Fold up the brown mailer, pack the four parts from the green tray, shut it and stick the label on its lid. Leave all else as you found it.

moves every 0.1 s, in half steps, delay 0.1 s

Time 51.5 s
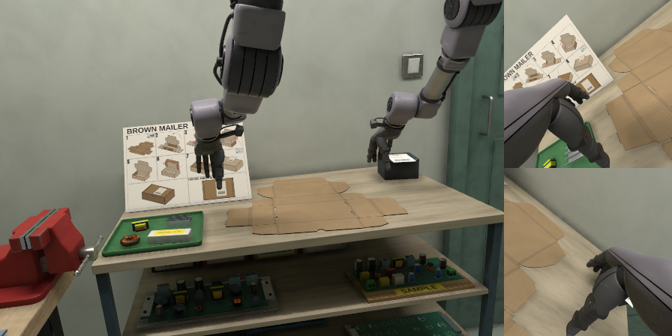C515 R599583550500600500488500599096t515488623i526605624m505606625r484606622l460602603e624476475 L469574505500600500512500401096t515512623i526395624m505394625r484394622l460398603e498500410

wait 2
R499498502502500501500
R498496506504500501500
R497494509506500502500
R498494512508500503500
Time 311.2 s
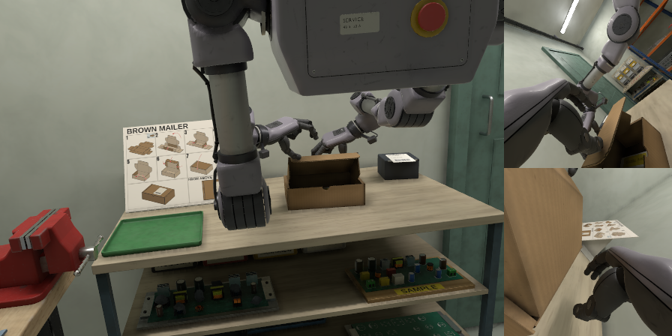C515 R556586564476592530403477495057t515511624i524583625m505583625r489540566l473538559e591530475 L533557516562565544435574483059t515490624i524417625m505416625r489460566l473462559e491561415

R484532488
R496508498 Lt500500501
hold
hold
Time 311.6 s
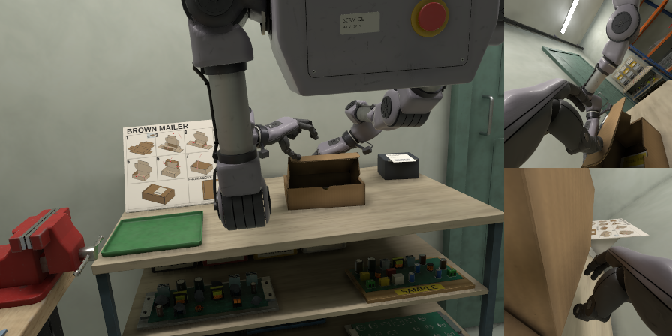C515 R553592562476592531403477495057t515511624i524583625m505583625r489540566l473538559e588530475 L533557516562565544435574483058t515490624i524417625m505416625r489460566l473462559e490561415

R500502494 L500512498
R500502488 L500522498
R500500484 L500528504496502500500
R500500486 L500526512494502500500
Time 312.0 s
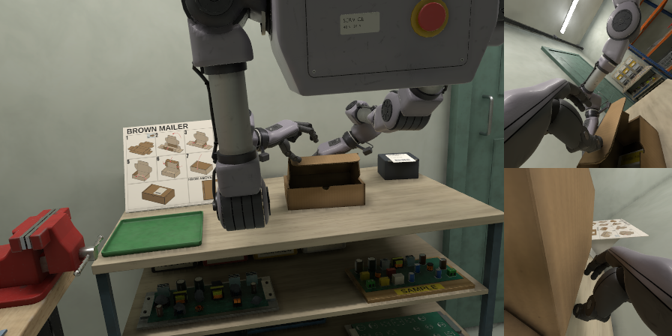C515 R553592561476592531403477495057t515511624i524583625m505583625r489540566l473538559e588532474 L533560515562565544435574483057t515489625i524417625m505416625r489460566l473462559e490561414

R500500494 L502524520492500500500t500502499
R500500498 L502522526488498500500
L504518536478500500500t498503499
L504514546466500500500
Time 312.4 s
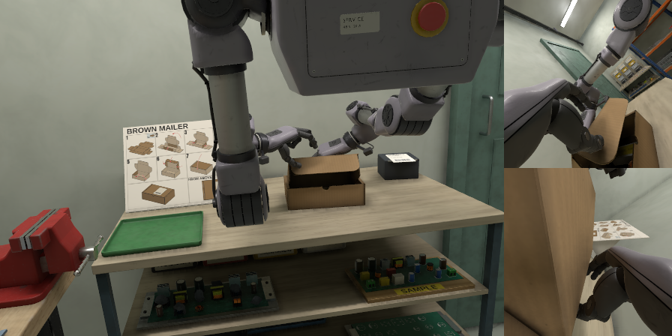C515 R553592559476592531403477495057t515511624i524582626m505583625r489540566l473538559e588534471 L533564519562569538434572477057t518489624i524417625m505416625r489460566l473462559e490561418

L502510550454500502500t496502500
L502506546446500502500t495501500
L502504540442500502500t494500500
L502506534442500502500
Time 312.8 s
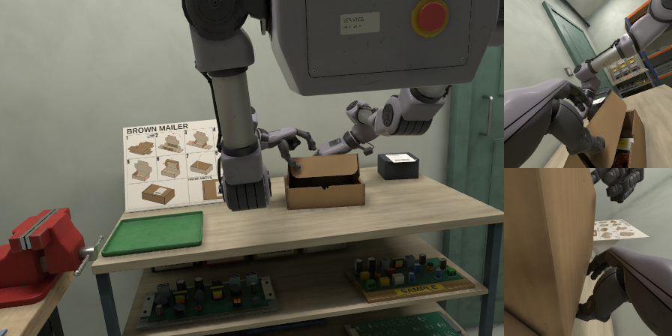C515 R553592560476592531403477496056t515511624i524582626m505583625r489540566l473538559e588534471 L534567528561579507434556451060t518492624i524417625m505416625r489460566l473462559e492557436

Ri500502500 L500514518460500502500t493499500
L500522504478500500500t493497500
L500532490494500500500
L500538486504500500500t493496500
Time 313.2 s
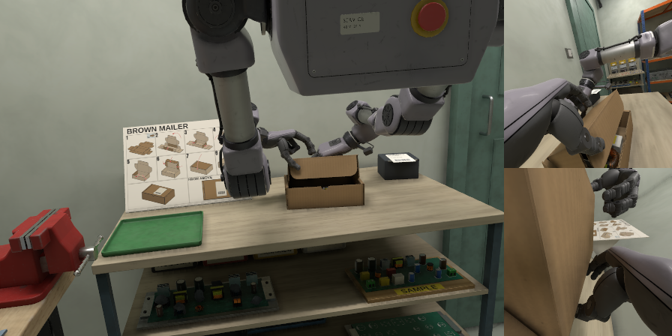C515 R553592560476592531403477496057t515511624i524582626m505583625r489540566l473538559e588534471 L534570529561579491433545441061t517493624i524417625m505416625r489460566l473462559e492555441

L500542486510500500500t493496500
L500540488514500500500t493496500
Ri500503499 L500540490514500500500t493495500
L500536494512500500500
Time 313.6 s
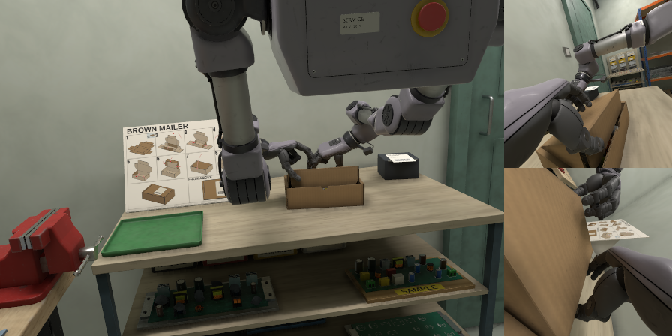C515 R553592560476592531403476496057t515511624i524582626m505583625r489540566l473538559e588534471 L534578526561579496433548443060t515492624i524417625m505416625r489460566l473462559e492557436

L500526498500500500500t494495500
L500514504488500500500t494494500
L502510504488500500500t495496500
hold
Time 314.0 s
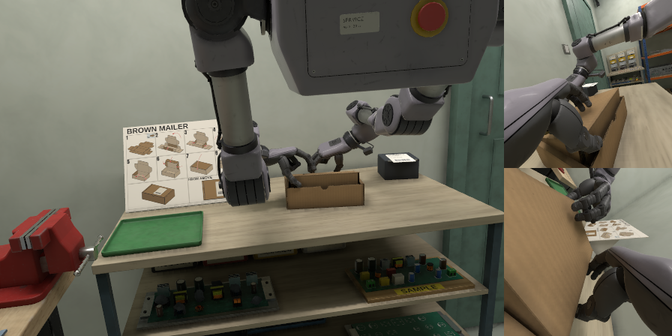C515 R553592560476592531403476496057t515511624i524582625m505583625r489540566l473538559e588534471 L533582525560580493433546441057t515489625i524417625m505416625r489460566l473462559e491557435

L504506502500502498500
Ri500503501 Lt495499500
hold
Ri500503501 L504506502500502498500t495501499i500498500m500499500
L504504504490504500500t495502499m500498500
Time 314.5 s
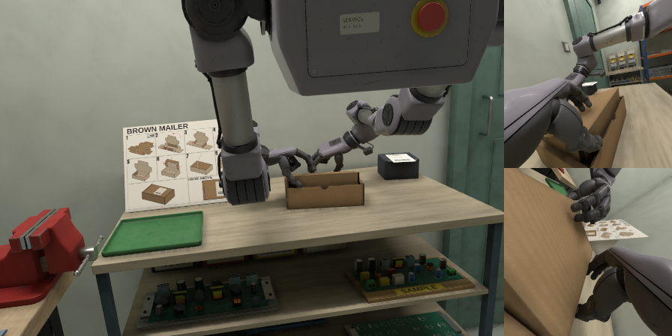C515 R553592560476592531403476496057t515511624i524583626m505583625r489540566l473538559e588534471 L533582525560580492433545441057t515488625i524417625m505416625r489460566l473462559e492557436

L504502506480506500500t495503499
L502502500480506500500t495503500
R498498496t500502500m500498500 L498506490488506500500t495502500
R504476502t500506500i500497499m500495500 L496510480498506500500
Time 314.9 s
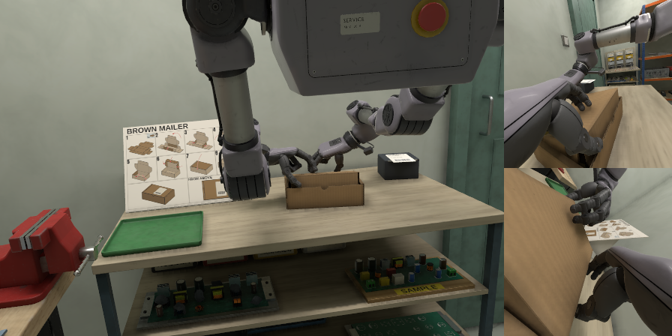C515 R553592560476592531403476496058t515511624i524584626m505583625r489540566l473538559e588534471 L534582525559578482431538438061t514491624i524415625m505415625r489460566l473462559e492555440

R512452508500502502500t500509500i499493499m500492500 L496518470508506500500t496502500
R536442506504516514500t500511500i499490499m500490500 L496528470518504500500t498505500
R564448492506530526500t500504500i499489500m500495500 L498538470524504500500t499508501m500505501
R602458474506540534500t500503500i500496500m500495500 L502546470526506498500t498512501m500506501
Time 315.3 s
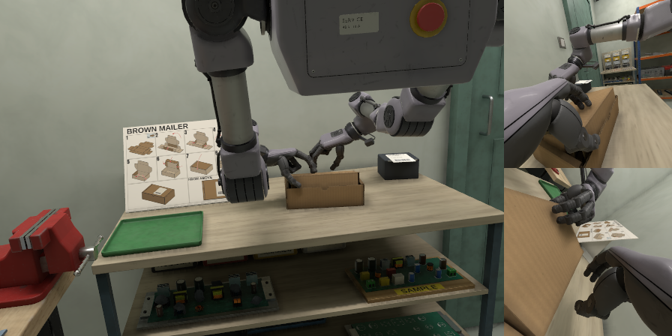C515 R556583562474591533404473500042t515519624i523578625m505575625r489540566l473538559e590536469 L532583522559580485429541442056t513483624i524415625m505410625r489460566l473462559e491557436

R630460470508544540500t500503500i500496500 L504552472526506496500t497517501m500508500
R646470468508544540500t500502500i500499500 L510554474518506494500t495523501m500509500
R650482470510542540500t501510498i500495499m500495498r500500498l500500498 L516554476512504494500t494530501m500510499
R654496472510544540500t500501500i500499500m500499500r500499500l500500501 L520552480t494537501
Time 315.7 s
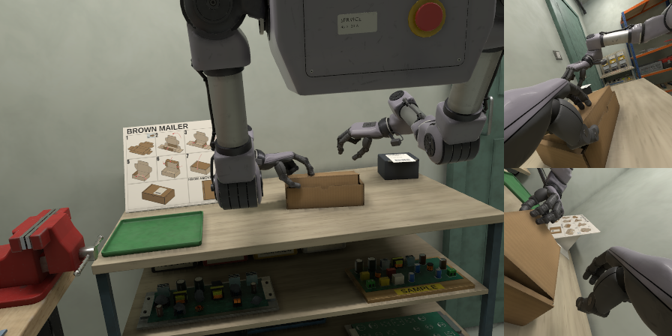C515 R579574558464581547418449525033t515523624i523571625m505571625r489540566l473538559e610549452 L530585520559581498428551454043t517471621i524415625m505412626r489460566l473462559e488558432

R660508474508544542500t500505499i500498500m500498500r500500499l500500499 L520552480502500496500t494542501m500509499
R660518476508544540500t499496501i500501501m500502501r500500501l500500501 L518550482t493549500
R652524478508546540500 Lt493552500
R626532480508546540500 Lt492554498m500503499
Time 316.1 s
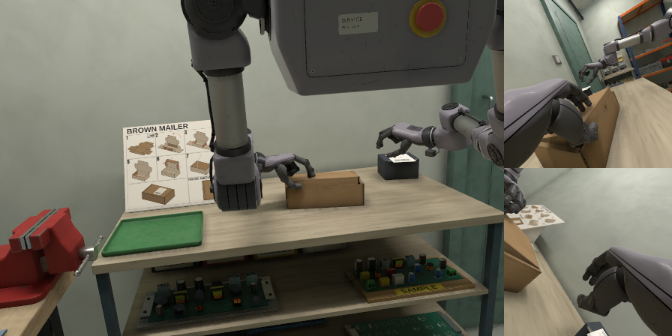C515 R609574555459566563446427541027t515527624i522569625m505568625r489540565l473538559e635549436 L530585520560580501428554457037t518468620i524415625m505417625r489460566l473462559e488558431

R588536488508540534500 Lt491556496m500500499
R494498494498494494500 L504502494500500500500t491553496i500502500m500499500
Lt491551497m500498501
Lt491544496m500498501
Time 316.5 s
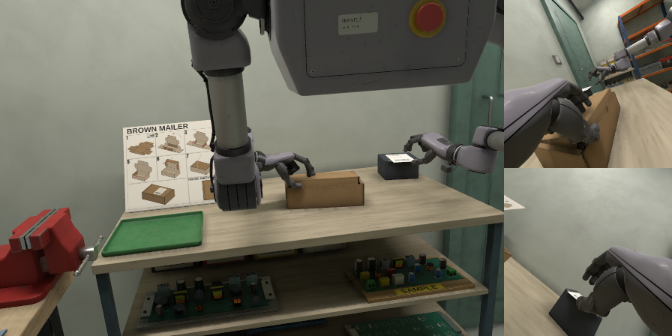C515 R624579553461557573468418547031t515524624i523570626m505570625r489540566l473538559e642546432 L531584520560580501428554457042t518474623i524415625m505419624r489460566l473462559e488558431

L498508496t499500500
Lt503479504
Lt504478504
Lt503483501
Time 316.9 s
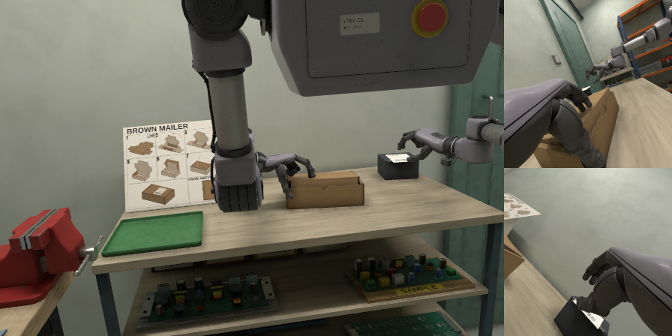C515 R621577552461560570462420546031t515524624i523570626m505570625r489540566l473538559e642547432 L531585520560580501428554457074t512506623i524417625m505417625r489460566l473462559e488559431

Lt502491500
hold
L500502500
L500504500
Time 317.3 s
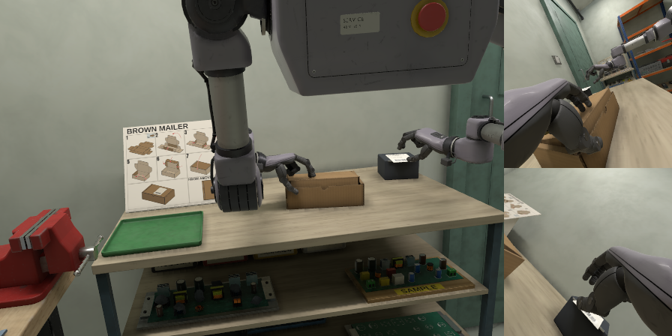C515 R621577552461560570462420546031t515524624i523570626m505570625r489540566l473538559e642546432 L531585520560580501428554457058t515490624i524417625m505417625r489460566l473462559e488558431

L502508498
L502510498
L504510498498500500500
L504510498
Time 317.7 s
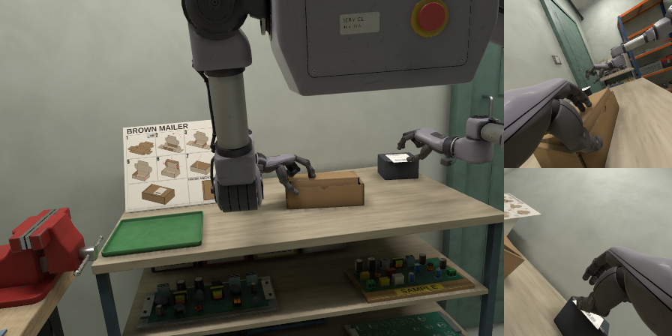C515 R621577553461560570462420546031t515524624i523570626m505570625r489540566l473538559e642546432 L531586520560580501428555457058t515489624i524417625m505417625r489460566l473462559e488558431

L504510498
L502512498
L502510496m500501500
L502510498
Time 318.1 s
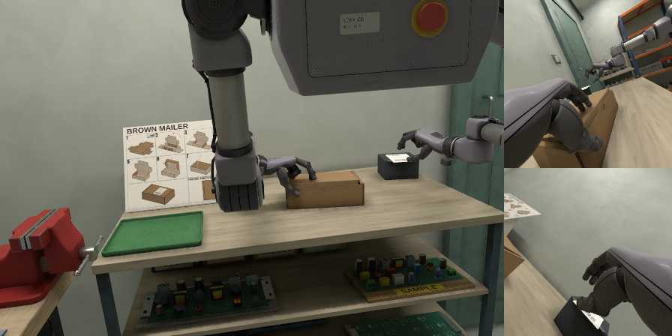C515 R621577553461560570462420546031t515524624i523570626m505570625r489540566l473538559e642546432 L532588519560580501428555456058t515489624i524417625m505417625r489460566l473462559e488558431

L504510498498500500500
L504510498m500502500
L502510498
L502510496
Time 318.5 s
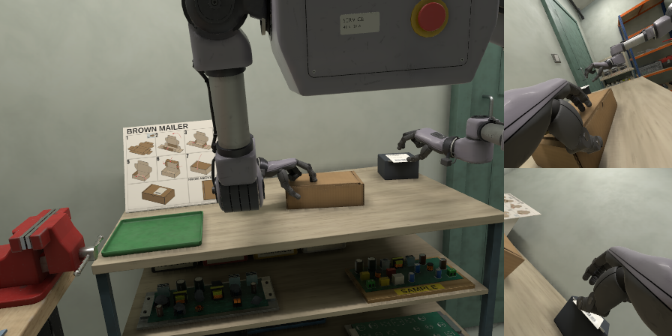C515 R621577553461560570462420546031t515524624i523570626m505570625r489540566l473538559e642546432 L532589519560580501429554456057t515489624i524417625m505417625r489460566l473462559e488558431

L502510496
L504510496
L502508498
Lm500502501
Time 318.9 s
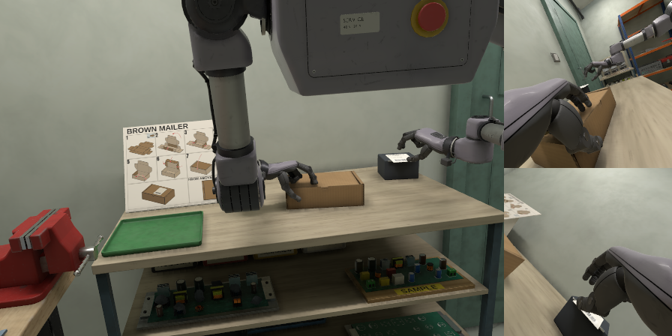C515 R621577553461560570462420546031t515524624i523570626m505570625r489540566l473538559e642546432 L532591519560580501429554456057t515489624i524417625m505417625r489460566l473462559e489558430

hold
Lm500503501
hold
R508510502500504502500
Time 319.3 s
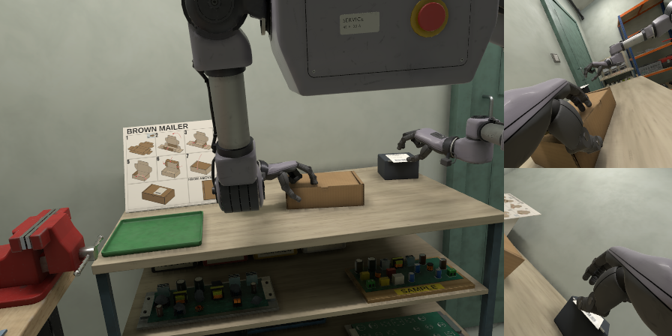C515 R621577553461560570462420546031t515524624i523570626m505570625r489540566l473538559e641546432 L532591519561579501429555456058t515489624i524417625m505416625r489460566l473462559e488558430

R526538512502514510500
R540560524504520516500 Lm500503500
R534552536506518516500
R518532542504514512500t500503500i500497500m500498500 Lm500504500
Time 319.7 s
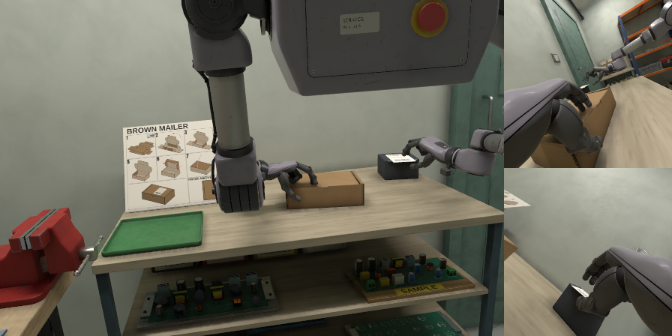C515 R627585556463555575473417548031t515524624i523570626m505570625r489540566l473538559e640546436 L532591519561579501429555456058t515489624i524417625m505416625r489460566l473462559e488559430

R508516546t500504500m500499500
R504510544t500501500i500499500m500500501
R504504540t500503500i500497500m500498500
R502502526t500505500i500495500m500495500
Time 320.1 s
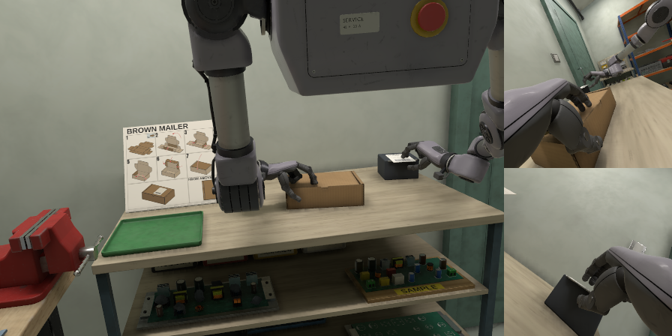C515 R628588566464553577478415548027t515526624i522568626m505569626r489540566l473538559e635540452 L532591519561579501429555456057t515489624i524417625m505417625r489460566l473462559e488559430

Ri499494500m500494500
Rt500505500i499494500m500495500
Rt500504500i499494500m500495500
R502500500t500504500i499494500m500495500
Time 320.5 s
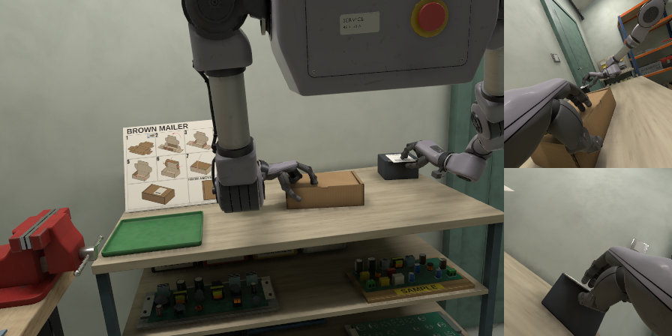C515 R628588568465553577478415548015t515532624i522561626m505563625r489540566l473538559e634536459 L532591519561579501429555456057t515489624i524417625m505417625r489460566l473462559e488559430

Rt500504500i499494500m500495500 Lm500504500
Rt500505500i500497500m500495500
Rt500505500i500499499m500494500
Rt500505500m500494500 Lm500505501
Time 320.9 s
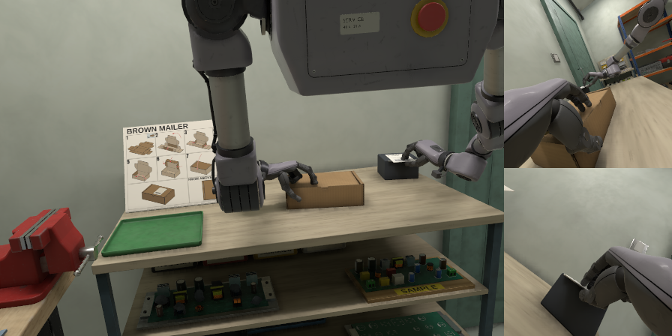C515 R629588568465553577478415548005t515537625i521557626m505557626r489540566l473538559e634536459 L532591519561579501429555456057t515489624i524417625m505417625r489460566l473462559e488559430

Rt500506500m500499499
Rt500503499i500497499m500496498
Rt501507497i499494498m500493496r500500499l500500499 L502506498
R498500498i499493498m500491496r500500497l500500498 L502502498m500504500
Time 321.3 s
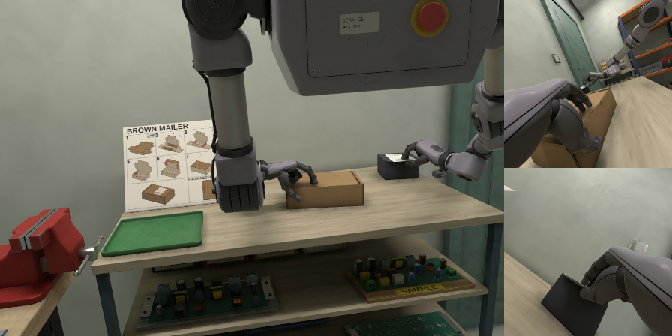C515 R629588568465553577478415548002t515540624i521557625m505557626r489540566l473538559e634536459 L532591519561579501429555456057t515489624i524417625m505417626r489460566l473462559e488559430

R500500488t501507497l500500497 L502488494
R498498476t501507497i499494498r500500497 L500470492500502500500
R498494462t502508497i499493498r500500497l500500498 L498452494508506500500m500499499
R498486454t501509497l500500498 L496444496518510500500t500498500i500503500m500504499
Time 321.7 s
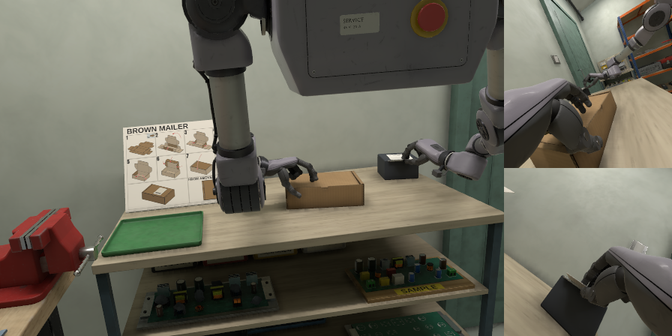C515 R628586566465553577478415548000t515541623i521556625m505554625r489540563l473538556e635539454 L532587518561579501428555457055t515489624i524417625m505421626r489460566l473462559e489559429

R496474452t501511496i499492497m500494497r500500497l500500498 L496446502524512500500t500495500i499506500m500506499
R492464448r500501497l500500498 L498454516528514500500m500505500
R488454444i499493497l500501498 L506478542526514498500t500495500i500505500m500504500
R486442444r500501498l500501498 L516492578524512498500t500496500i500505500m500504500
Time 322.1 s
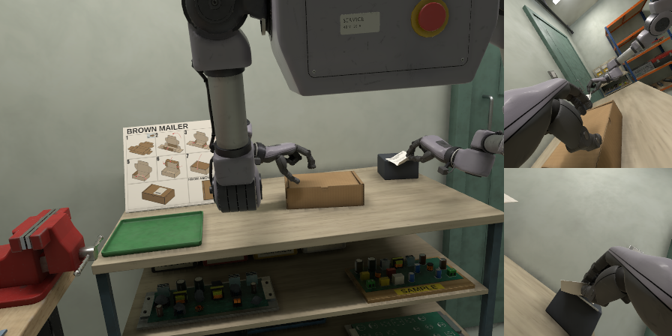C515 R627581555465554577478416549000t515544623i521554625m505552624r488541559l473538554e640546436 L532576520561579510425561474046t515485624i523422625m505426625r489460566l473462559e487558431

R484434446r500501498l500501498 L526502612522510500500t500496500m500504500
R482432448m500497499 L532502626520510500500t500496500i500504500m500504500
R486452464 L522500590514506500500t500496500i500504500m500504500
Rt500508497r500501499l500501499 L508500538t500496500i500504500m500504500
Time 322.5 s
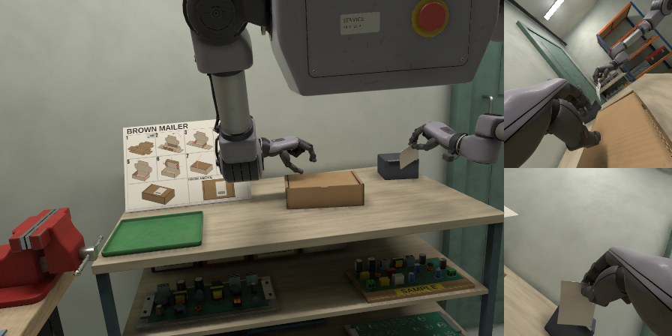C515 R624567544465554577478416549000t515544623i521554625m505552624r488542557l473539552e648545419 L537576543563576516424565490036t515480624i523427625m505431625r489460566l473462559e489549453

Lt500496500i500504500m500504500
Lt500496500i500503500m500504500
Lt500496500i500504500m500504500
Lt500495500m500504500
